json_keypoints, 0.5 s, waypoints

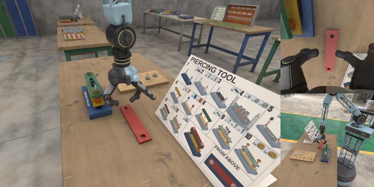R 395 -358 72, 0 -1 -100, 52 -86 1, 48, tips 0 -37 158, 30 124 157, 0 34 160, -30 124 157. Base. Camera -144 -483 471, 84 9 -54, 11 -99 1
{"arm": {"points": [395.3, -357.2, 191.9, 377.6, -329.0, 71.7, 412.8, -387.1, 72.1], "thumb": [0.0, -36.8, 158.5], "index": [30.3, 124.4, 156.9], "middle": [0.0, 34.4, 160.3], "ring": [-30.3, 124.2, 157.4]}, "base": [0.0, 0.0, 0.000]}

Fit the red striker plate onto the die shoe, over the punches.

{"arm": {"points": [410.4, -367.7, 151.6, 393.2, -340.7, 31.1, 428.4, -398.8, 32.2], "thumb": [0.0, -36.9, 158.6], "index": [30.3, 123.8, 157.5], "middle": [0.0, 34.5, 160.2], "ring": [-30.3, 124.4, 157.2]}}
